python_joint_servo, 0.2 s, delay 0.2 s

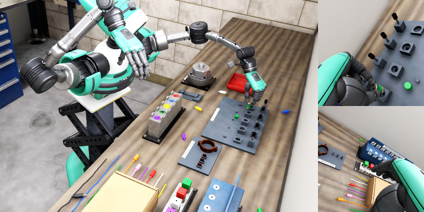R joints 153 58 -80 99 -81 109 -138, 430 -253 1239, 0 0 -100, 100 0 0, 96, tips 15 -12 123, 21 106 124, 4 106 125, -13 107 122, -28 104 102. L joints 127 48 -106 75 100 -58 7, 686 258 971, 0 0 -100, -94 33 0, 3, tips 15 -34 125, 16 -59 126, 7 -44 68, -9 -40 60, -21 -40 54. Torso joints 152. Base. Camera 1051 -952 1744, -48 67 -57, 78 62 7
right.servo_j([2.670, 1.017, -1.391, 1.720, -1.405, 1.902, -2.402])
right.gripper.move(0.096)
right.move_thumb(0.015, -0.012, 0.123)
right.move_index(0.021, 0.106, 0.124)
right.move_middle(0.004, 0.106, 0.125)
right.move_ring(-0.013, 0.107, 0.122)
right.move_little(-0.028, 0.104, 0.102)
left.servo_j([2.212, 0.837, -1.858, 1.301, 1.749, -1.007, 0.117])
left.gripper.move(0.003)
left.move_thumb(0.015, -0.034, 0.125)
left.move_index(0.016, -0.059, 0.126)
left.move_middle(0.007, -0.044, 0.068)
left.move_ring(-0.009, -0.040, 0.060)
left.move_little(-0.021, -0.040, 0.054)
torso.move(0.152)
base.move(0.000, 0.000, 0.000)

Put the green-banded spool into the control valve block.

right.servo_j([2.665, 1.020, -1.392, 1.724, -1.406, 1.898, -2.401])
left.servo_j([2.287, 0.854, -1.840, 1.523, 1.788, -1.038, 0.144])
left.gripper.move(0.001)
left.move_thumb(0.016, -0.046, 0.120)
left.move_index(0.018, -0.047, 0.122)
left.move_middle(0.007, -0.044, 0.063)
left.move_ring(-0.010, -0.041, 0.057)
left.move_little(-0.021, -0.041, 0.052)
torso.move(0.153)
